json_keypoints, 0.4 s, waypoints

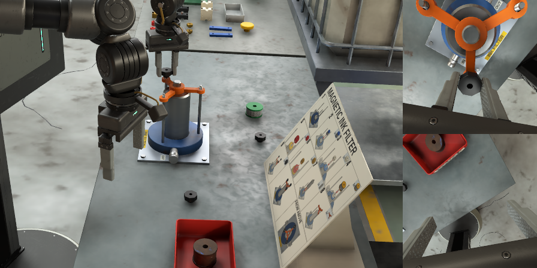R 563 -267 283, 0 0 -100, 0 -100 0, 110. L 403 272 201, 0 0 -100, -77 -64 0, 33. Base. Camera 1039 -1116 947, -30 80 -53, 92 38 5
{"right": {"points": [563.1, -266.6, 403.0, 563.0, -201.6, 283.1, 563.0, -331.6, 283.0]}, "left": {"points": [402.5, 271.2, 321.3, 382.8, 254.6, 201.2, 423.0, 288.4, 201.4]}, "base": [0.0, 0.0, 0.000]}

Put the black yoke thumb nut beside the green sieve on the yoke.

{"right": {"points": [563.3, -266.2, 403.1, 563.2, -201.2, 283.2, 563.2, -331.2, 283.1]}, "left": {"points": [402.0, 271.9, 320.3, 381.7, 277.8, 200.2, 423.3, 265.7, 200.4]}, "base": [-0.1, 0.0, 0.001]}
